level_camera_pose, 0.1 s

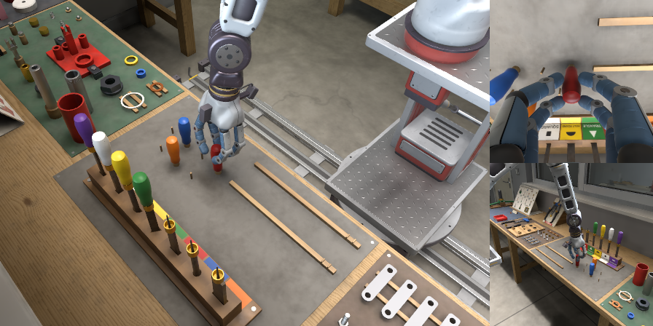R -56 707 605, -13 99 -11, 69 0 -73, 18, tips 18 -17 147, 18 17 147, -18 17 147, -18 -17 147. Camera 786, 0 78 63, 100 0 0
R486677401487599489569500427018t500500500i500500500m500500500r500500500

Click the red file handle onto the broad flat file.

R486678401487598488569501427008t500506500i500495500m500495500r500505500
